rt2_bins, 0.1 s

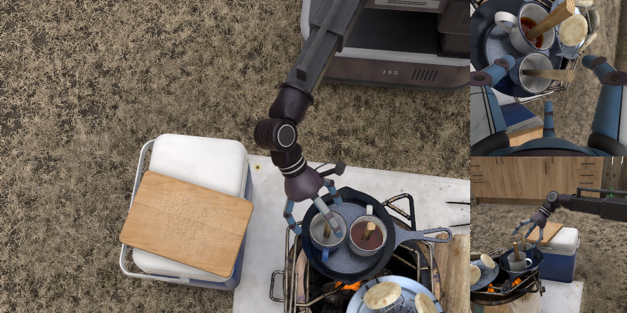R 158 792 489, -49 53 -69, 40 84 36, 116, tips 0 -66 147, 57 33 147, -57 33 147. Camera 181 1115 1896, 13 -30 -94, -99 -14 -9

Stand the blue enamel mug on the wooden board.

0 125 131 123 123 122 128 46 128 128 128 128 128 128 128 128 128
